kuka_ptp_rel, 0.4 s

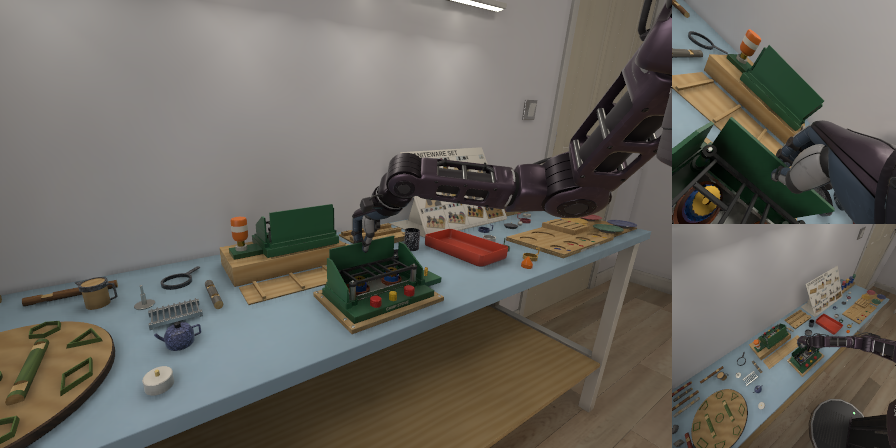R joints 17 42 -26 100 12 -71 54, 513 -297 100, 7 -4 -100, 91 -41 8, 0, tips 13 34 104, 20 44 105, 7 44 105, -8 36 47, -18 35 42. Torso joints 752. Base. Camera 169 280 355, 56 -77 -29, -81 -58 -1

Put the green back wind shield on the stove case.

GRIP(4.6)
SET_thumb({thumb_x -0.4, thumb_y -15.2, thumb_z 5.3})
SET_index({index_x 1.5, index_y 10.8, index_z 3.1})
SET_middle({middle_x 1.6, middle_y 9.6, middle_z 3.7})
